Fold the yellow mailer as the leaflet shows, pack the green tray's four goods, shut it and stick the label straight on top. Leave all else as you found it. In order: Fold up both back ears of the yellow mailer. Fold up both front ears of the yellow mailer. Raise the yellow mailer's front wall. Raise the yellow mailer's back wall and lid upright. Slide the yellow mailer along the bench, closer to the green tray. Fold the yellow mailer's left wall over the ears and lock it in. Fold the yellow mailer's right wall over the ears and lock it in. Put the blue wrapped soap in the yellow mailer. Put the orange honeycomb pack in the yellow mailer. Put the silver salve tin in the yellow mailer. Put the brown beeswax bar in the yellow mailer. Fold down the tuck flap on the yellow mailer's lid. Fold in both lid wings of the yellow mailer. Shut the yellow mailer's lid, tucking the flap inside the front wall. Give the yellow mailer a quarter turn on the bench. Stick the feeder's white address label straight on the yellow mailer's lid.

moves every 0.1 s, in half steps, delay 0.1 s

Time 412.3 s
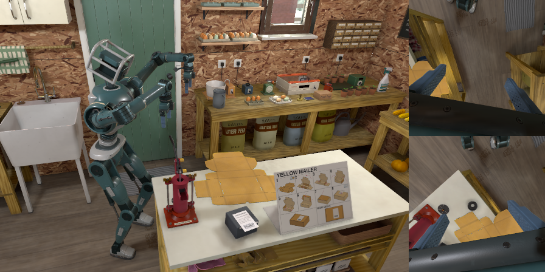C530 R452687609500600499519501598110e410645550 L483679715500600499519501598110e429638765

B522534417
B522533418
B521532420
B521532421
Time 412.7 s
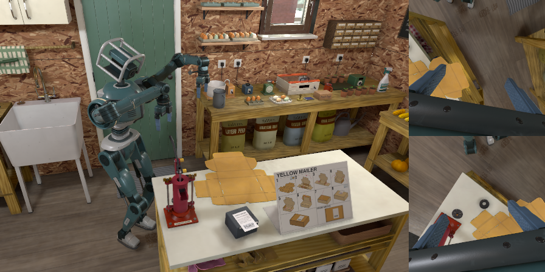C530 R450687600499600499543501590110e393645553 L506679695500600499543501590110e466638757

B520531423
B520530426
B519529429
B518528432
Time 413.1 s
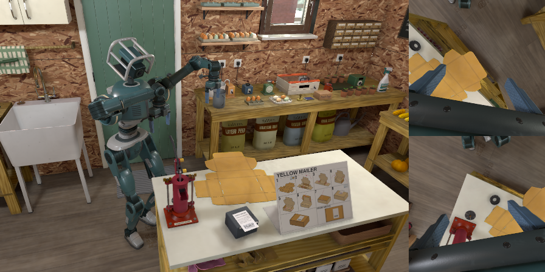C530 R445687593499600499563501578110e380645560 L522679672500600500562501578110e497638741

B516526436
B515525439
B514523443
B514522448
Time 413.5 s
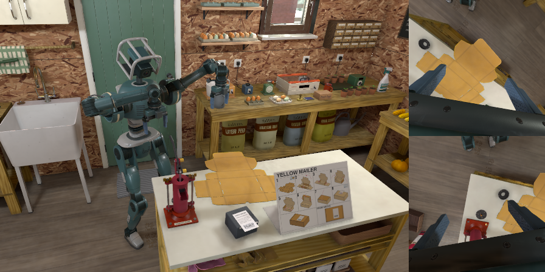C530 R440687588499600500577501564110e369645568 L530679650500600500576501564110e519638723

B513520452
B511518455
B510516460
B509515465
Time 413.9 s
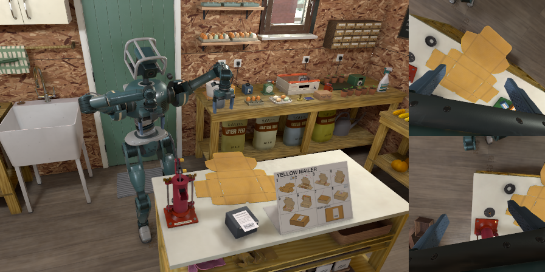C530 R436687584499600500585501552110e363645575 L534679633499600500585501553110e534638707

B507513470
B506511475
B505508480
B504506484
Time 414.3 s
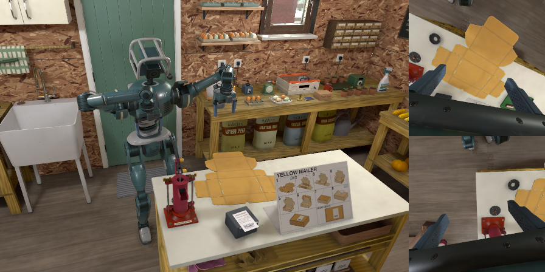C530 R433687583499600500590501544110e359645581 L535679622500600500590501544110e542638696

B502504489
B501503494
hold
hold
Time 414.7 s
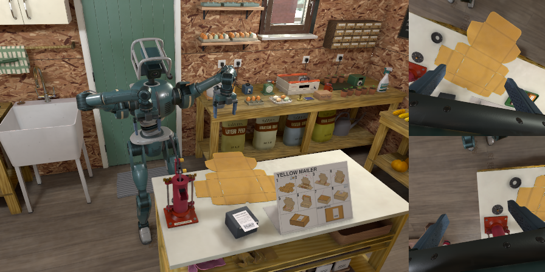C530 R431687582499600500591501541110e358645583 L535679618500600500591501541110e545638691

hold
hold
hold
B500503499
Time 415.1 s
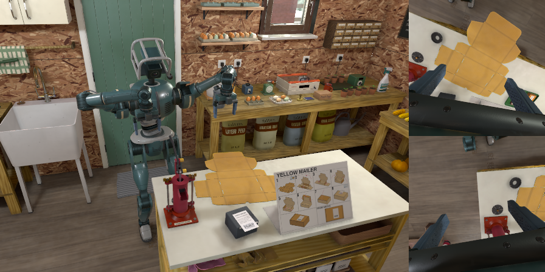C530 R431687582499600500591501541110e358645583 L535679618500600500591501541110e545638691

B501506498
B501509497
B502511497
B502514496
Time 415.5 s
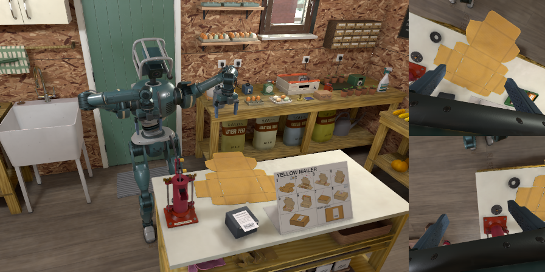C530 R433687583499600500591501540110e359645584 L537679618500600500591501541110e547638691

B502516495
B502519494
B503522493
B504524492
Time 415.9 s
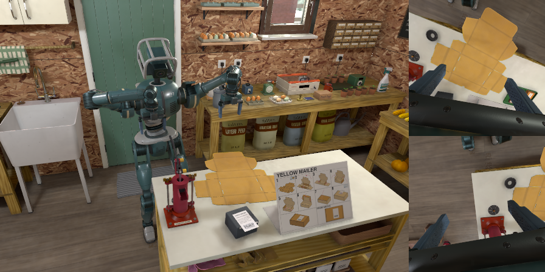C530 R438687585499600500592501539110e364645587 L543679618500600500592500539110e553638691

B504526492
B504528491
B504530491
B504532490
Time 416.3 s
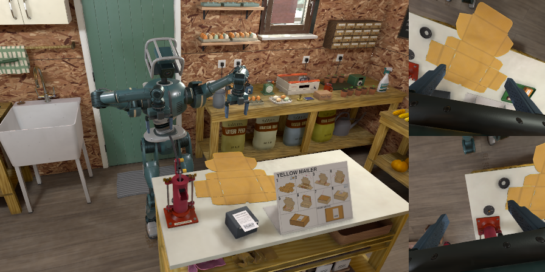C530 R447687588499600500593501537110e373645591 L553679618500600500593501537110e564638691

B505534489
B505535489
B505537489
B506538488
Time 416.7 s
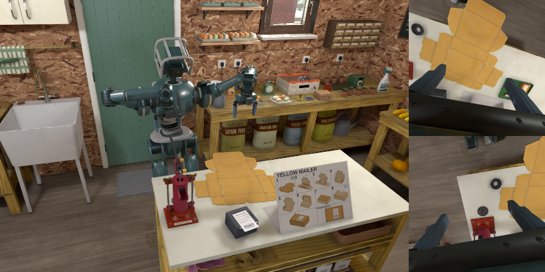C530 R458687591499600500594501534110e384645596 L565679618500600500594500534110e578638691

B506539488
B506540487
B506540487
B506540487
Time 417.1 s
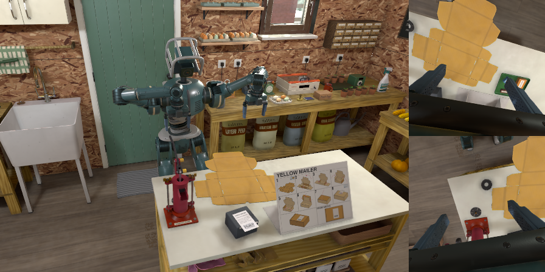C530 R471687594499600500595501530110e397645602 L579679617500600500595501530110e594638690

B506541488
B505541488
B505540487
B506539487
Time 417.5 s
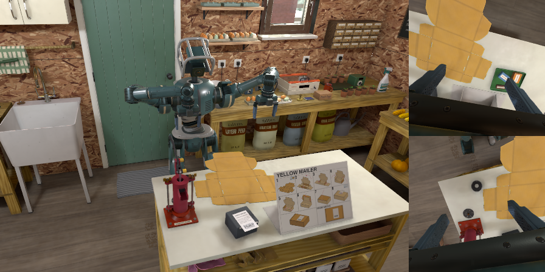C530 R485687597499600500596501527110e410645608 L593679617499600500596501527110e611638688

B506539488
B506538488
B505537488
B505536489
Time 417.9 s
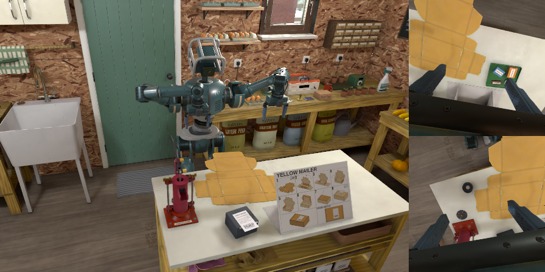C530 R497687599499600500597501523110e424645613 L606679615499600500597501523110e627638685

B505535490
B505533490
B504531490
B504528491
